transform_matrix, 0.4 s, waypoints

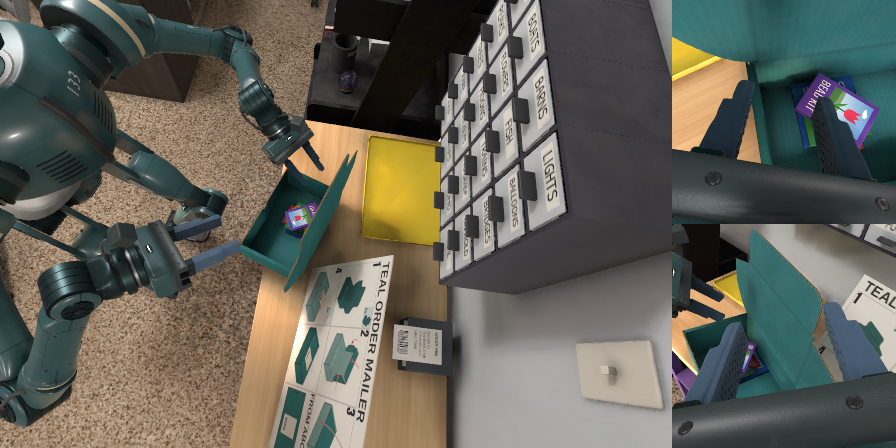R 470 -95 357, 62 74 -28, 78 -51 36, 58. L 531 172 149, 72 -25 -65, -43 -89 -13, 45. Base. Camera 650 -228 917, -2 36 -93, 94 33 10
right matrix: -0.118 0.779 0.615 0.470 0.439 -0.515 0.737 -0.095 0.891 0.357 -0.281 0.357; gripper: 0.058
left matrix: 0.551 -0.429 0.716 0.531 -0.373 -0.894 -0.248 0.172 0.746 -0.130 -0.653 0.149; gripper: 0.045
base: 0.000 0.000 0.000

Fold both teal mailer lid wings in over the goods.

right matrix: -0.046 0.886 0.461 0.499 0.587 -0.349 0.731 -0.108 0.809 0.304 -0.504 0.315; gripper: 0.045
left matrix: 0.240 -0.658 0.714 0.549 -0.656 -0.652 -0.380 0.186 0.716 -0.377 -0.588 0.204
